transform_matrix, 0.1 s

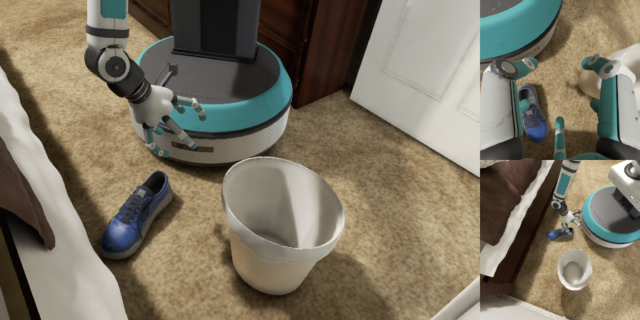R 457 11 321, -29 44 -85, 96 18 -23, 117, tips 0 -67 147, 63 -21 147, 39 54 147, -39 54 147, -63 -21 147. Camera 1118 222 893, -71 -6 -70, -14 99 6
matrix: -0.052 0.956 -0.290 0.457 0.877 0.182 0.444 0.011 0.477 -0.232 -0.848 0.321; gripper: 0.117; thumb: 0.000 -0.067 0.147; index: 0.063 -0.021 0.147; middle: 0.039 0.054 0.147; ring: -0.039 0.054 0.147; little: -0.063 -0.021 0.147

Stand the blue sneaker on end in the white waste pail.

matrix: -0.154 0.943 -0.294 0.442 0.913 0.250 0.322 -0.017 0.377 -0.219 -0.900 0.277; gripper: 0.118
